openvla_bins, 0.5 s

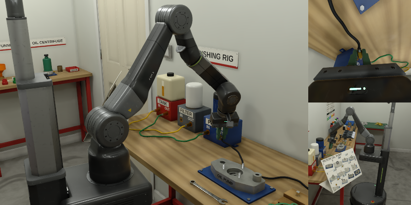R 291 147 1387, -1 79 61, -100 5 -8, 15. Base. Camera 651, -3 -95 -30

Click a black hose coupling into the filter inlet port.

71 101 198 128 193 149 0 128 128 128
